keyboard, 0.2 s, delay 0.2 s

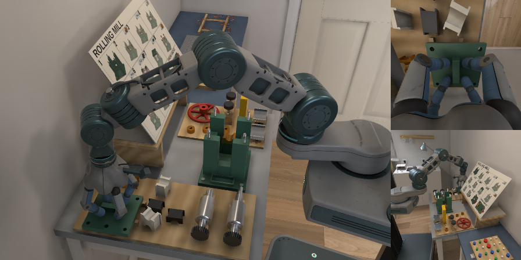R -207 798 670, 0 100 0, -83 0 -55, 42, tips 0 -30 157, 31 0 157, 0 31 157, -30 0 157. Base. Camera 849, 0 63 77, 100 0 0

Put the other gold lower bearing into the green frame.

> r16
